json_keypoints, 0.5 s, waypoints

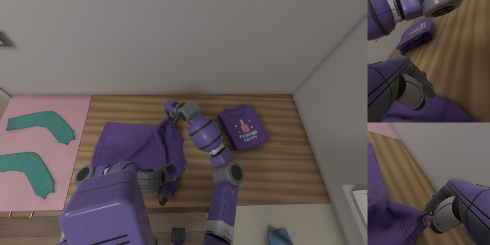R 693 -65 92, 5 4 -100, 81 59 7, 0, tips 17 46 122, 21 60 126, 4 56 125, -13 52 122. L 398 -96 77, 1 -2 -100, -62 78 -3, 0, tips 14 -56 116, 21 -49 121, 4 -52 122, -12 -62 122. Base. Camera 238 -102 903, 46 -3 -89, -1 -100 3
{"right": {"points": [686.5, -69.7, 212.2, 685.1, -70.7, 91.8, 701.2, -58.9, 93.1], "thumb": [16.6, 46.0, 121.7], "index": [21.5, 59.8, 126.1], "middle": [4.1, 55.8, 124.5], "ring": [-12.7, 52.4, 121.9]}, "left": {"points": [396.4, -93.3, 196.9, 391.9, -88.1, 76.6, 404.3, -103.7, 77.1], "thumb": [13.9, -56.5, 115.7], "index": [21.3, -48.5, 121.2], "middle": [3.5, -52.4, 122.1], "ring": [-12.5, -61.9, 121.6]}, "base": [0.0, 0.0, 0.000]}

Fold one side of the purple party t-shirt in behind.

{"right": {"points": [682.8, -73.3, 202.2, 681.1, -74.7, 81.8, 697.1, -62.8, 83.1], "thumb": [17.6, 58.2, 116.7], "index": [20.6, 45.9, 120.9], "middle": [4.5, 51.0, 122.2], "ring": [-12.7, 52.4, 122.0]}, "left": {"points": [396.9, -94.2, 161.9, 380.6, -79.7, 41.5, 415.6, -112.1, 42.3], "thumb": [15.9, -25.3, 123.7], "index": [21.3, -67.7, 125.2], "middle": [3.5, -69.5, 124.8], "ring": [-12.5, -72.9, 121.6]}, "base": [-0.1, 0.1, 0.000]}
